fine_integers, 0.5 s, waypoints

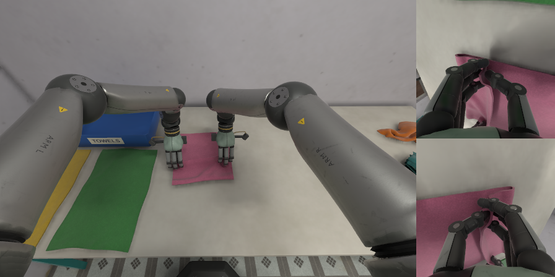R 566 -74 37, -38 -2 -92, -92 -6 38, 0, tips 0 0 141, 23 -5 141, 0 15 149, -23 -3 142. L 545 137 37, -38 -3 -93, 92 7 -38, 2, tips 0 7 143, 23 -3 144, 0 -13 147, -23 -4 145. Base. Head 0 48. Camera 136 0 664, 67 0 -75, 0 -100 0
56635,-7362,3717,20718,-19363,-3922,0,0,-43,14141,2303,-468,14072,0,1455,14872,-2303,-318,14175,54543,13735,3701,-19397,-20840,4085,215,0,724,14289,2303,-339,14441,0,-1260,14734,-2303,-375,14489,0,0,0,-16,8371

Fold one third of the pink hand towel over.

57567,-7352,3999,20720,-19359,-3918,616,0,-1392,14578,2303,960,14689,0,894,14653,-2303,986,14698,55441,13795,3943,-19419,-20828,4062,1074,0,1499,14554,2303,-1186,14683,0,-1140,14630,-2303,-1163,14666,-3,15,2,-16,8375
